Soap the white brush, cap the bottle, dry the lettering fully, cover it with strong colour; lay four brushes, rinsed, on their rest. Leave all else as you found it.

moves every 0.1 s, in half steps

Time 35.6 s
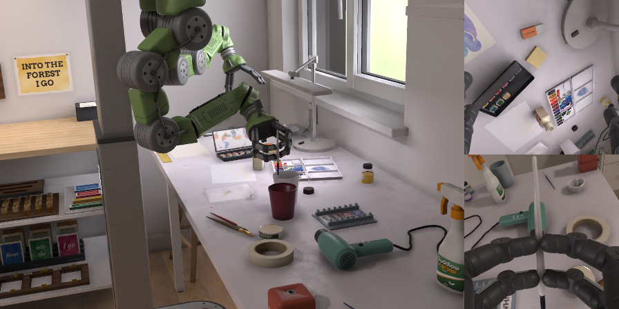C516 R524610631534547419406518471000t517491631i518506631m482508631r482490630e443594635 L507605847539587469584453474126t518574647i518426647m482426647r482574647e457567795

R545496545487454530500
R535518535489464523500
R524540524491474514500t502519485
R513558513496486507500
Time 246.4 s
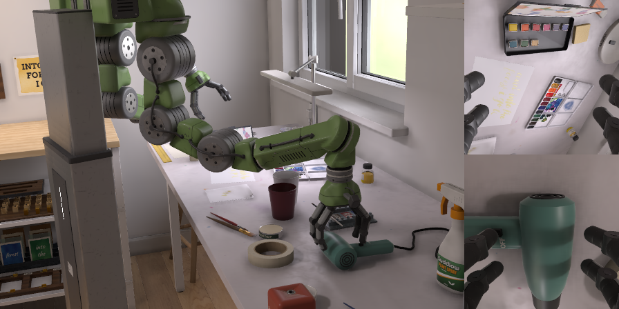C516 R554649573501600501403501474081t518451647i518549647m482549647r482451647e485600607 L476612802550586498579455542109t519563647i518438647m482437646r482563647e419599744

hold
Lt500501500i500499500m500499500r500501500
Lt500504500i500496500m500496500r500504500
Lt500508500i500492500m500493500r500507500
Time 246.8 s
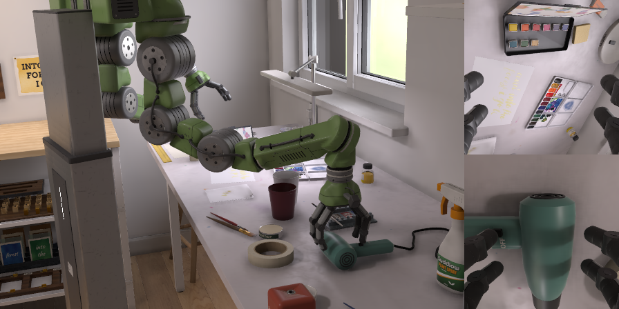C516 R554649573501600501403501474081t518451646i518549647m482549647r482451647e486600607 L476612802550586498579455542114t519565647i518435647m482435646r482565647e419599744

Lt500509500i500490500m500491500r500509500
Lt500507500m500493500r500507500
Li500496500m500496500
hold
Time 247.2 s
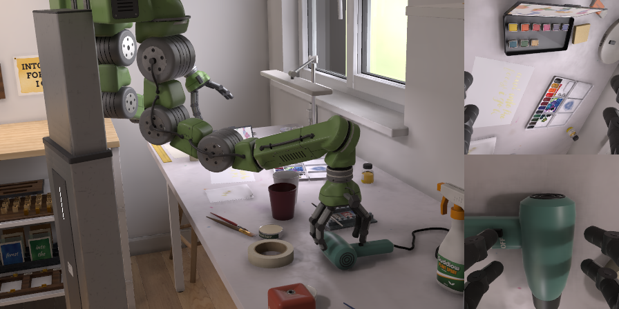C516 R554649573501600501403501474081t518451646i518549647m482549647r482451647e486600607 L476612802550586498579455542126t519574646i518426647m482426646r482574647e419599744

hold
hold
R497490500 L510504490499498501500t500493500i500506500m500506500r500495500
R499478499 L527510479499498504500t500488500i500511500m500512500r500489500
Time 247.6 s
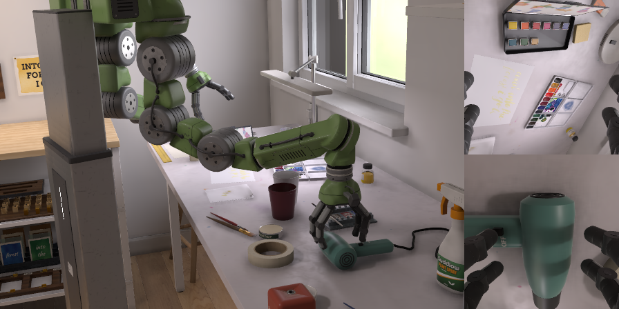C516 R554647573501600501403501474081t518451646i518549647m482549647r482451647e486600607 L477612801550587498579456543125t519570647i518429647m482430647r482571647e419599743

R501464493501500501500 L545518460499496507500t500488500i500512500m500512500r500489500
R503454486501502504500 L562524444497494508500t500491500i500511500m500512500r500490500
R509454475504502510500 L569528425497494508500t500494500i500504500m500505500r500491500
R513462462506504514500 L569532411496492510500t500495500i500504500m500505500r500497500
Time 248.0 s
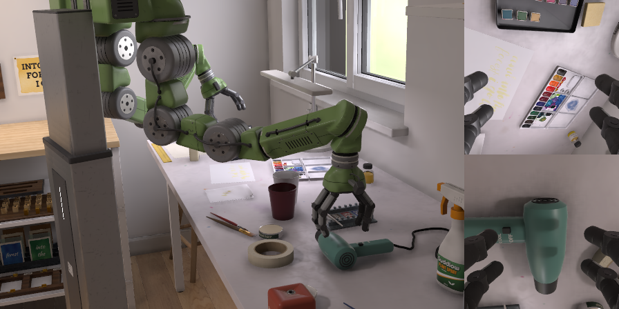C516 R555638569496600503403497476081t518451646i518549647m482549647r482451647e490593604 L491618787544590498580462547101t519558647i518441647m482442647r482558647e425603738

R517478452506506517500 L561530400496492510500i500504500r500497500
R516494448506506517500 L550528394496494510500t500501500
R511500446506506514500 L537524390494494508500t500499500
R506500446506506508500 L523522387493494510500t500494501i500512501m500513501r500488501
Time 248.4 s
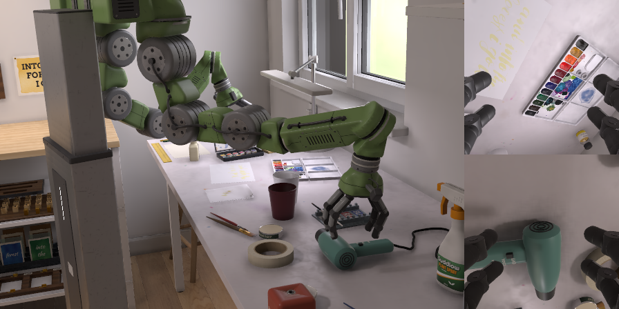C516 R558637558484598508403486480081t518451646i518549647m482549647r482451647e502583594 L501624764537593498580470553096t519556647i518444647m482444647r482557647e427607727

R497494452504506499500 L512520384493494510500t500499500i500501500m500501500r500499500
R490488456500506489500 L502516383493494507500t500494500i500511500m500511500r500490500
R482480456493508479500 L493514383493496507500t500503499i500495499m500494499r500505499
R476474453486512475500 L487516383493496510500r500504499
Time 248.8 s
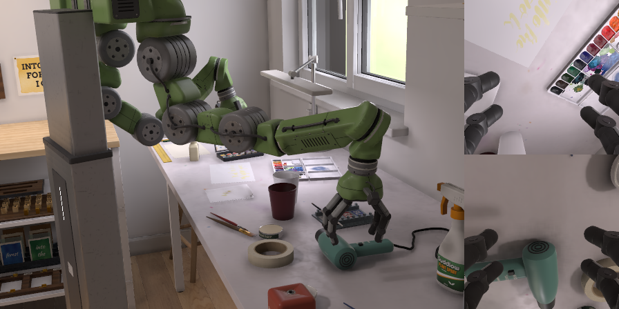C516 R557634547494600507401495486081t518451646i518549647m482549647r482451647e500583589 L502628737530595495579478557087t519553647i518450647m482450647r482551647e423610717

R476470450479516473500 L485516385493496510500e476502467
R479472448476520473500 L483516384493496510500e473494470
R483478458479516479500 L482516385494496511500e476490476
R487484470484512487500 L479518385494498514500i500499500
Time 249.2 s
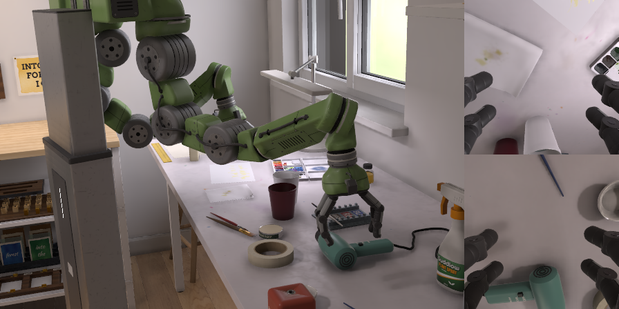C516 R553629537512599491401511497081t518451646i518549647m482549647r482451647e491590590 L498632712522597493578486561095t519556646i518445647m482445646r482555647e418609710

R494492486492506494500 L478520384494498514500
L476520385494498514500
R499498501500500500500 L475520384494498514500
L472520384494496514500
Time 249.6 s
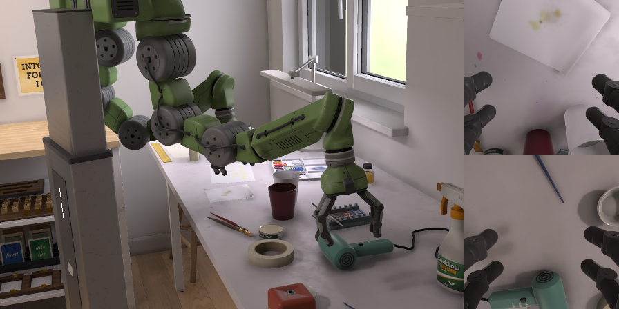C516 R553629536513599489401513499081t518451646i518549647m482549647r482451647e490592591 L492637686512599491578496563095t519556646i518445647m482445646r482555647e417610706

L471520385494496514500
R497498500 L471518385496498516500
L472520384494498517500
L472520384494498517500
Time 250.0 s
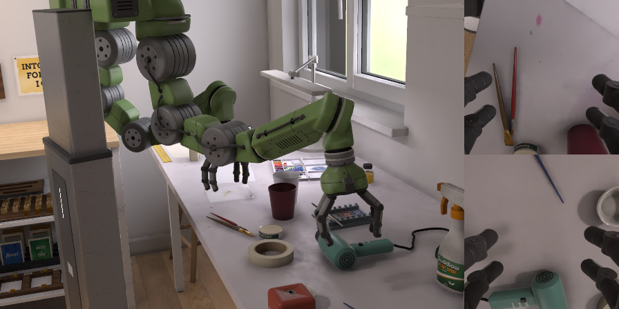C516 R553629536513599489401513499081t518451646i518549647m482549647r482451647e490592591 L486642661501599489576506565095t519556646i518445647m482445646r482555647e421610700

L471520385494498517500
L469520387494498517500
L472518395496498516500
L475514407496498513500
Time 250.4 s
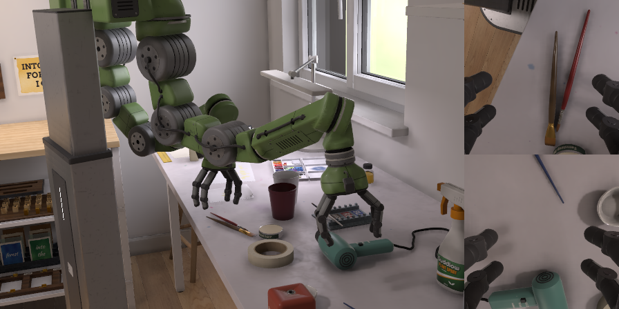C516 R553629536513599489401513499081t518451646i518549647m482549647r482451647e490592591 L479646637489599488573516566095t519556646i518445647m482445646r482555647e428611690

L480510432496498510500
L489506458496498507500
L494502480
hold
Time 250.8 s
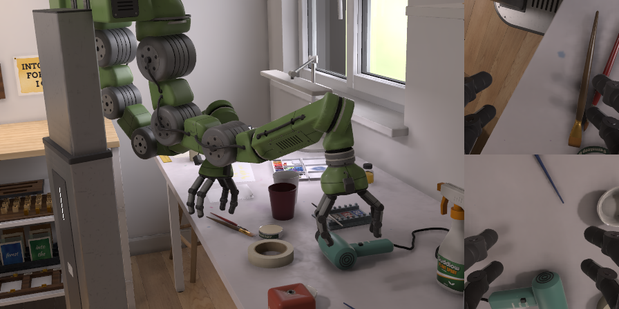C516 R553629536513599489401513499081t518451646i518549647m482549647r482451647e490592591 L477648628485598486572521567095t519556646i518445647m482445646r482555647e431612685

hold
hold
hold
hold
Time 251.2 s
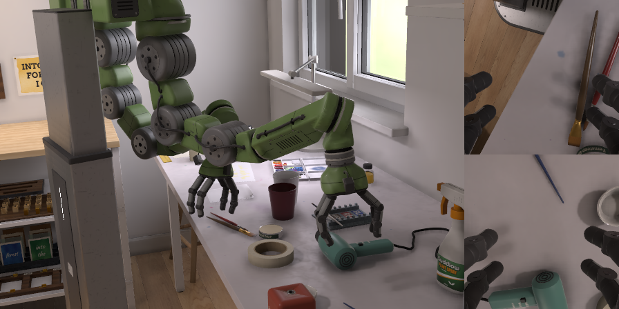C516 R553629536513599489401513499081t518451646i518549647m482549647r482451647e490592591 L477648628485598486572521567095t519556646i518445647m482445646r482555647e431612685

L497498503
L499500504
hold
L499498501
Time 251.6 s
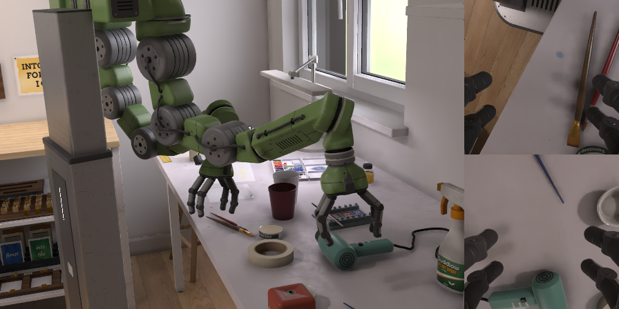C516 R553629536513599489401513499081t518451646i518549647m482549647r482451647e490592591 L477648629485598486572521566095t519556646i518445647m482445646r482555647e431612685

hold
hold
L497510503
L497522506500502500500
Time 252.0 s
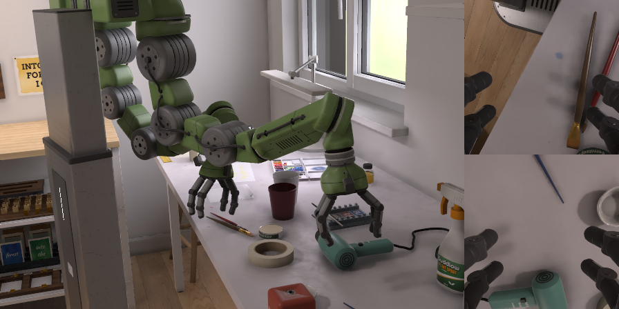C516 R553629536513599489401513499081t518451646i518549647m482549647r482451647e490592591 L477649629484598486572521566095t519556646i518445647m482445646r482555647e431613685

L497532506
L499534504
L497528503
L500520503
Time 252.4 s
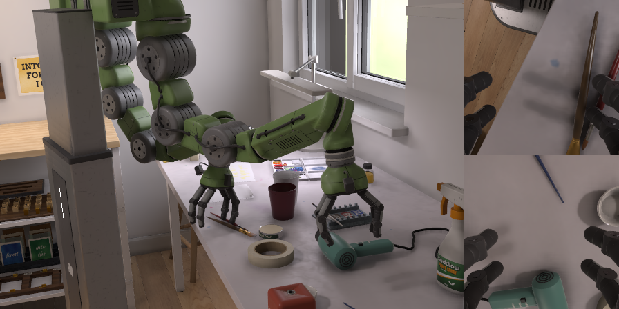C516 R553629536513599489401513499081t518451646i518549647m482549647r482451647e490592591 L477656630484598486572521566095t519556646i518445647m482445646r482555647e430616686

L504512507
L508506511
L511500514
L513500516
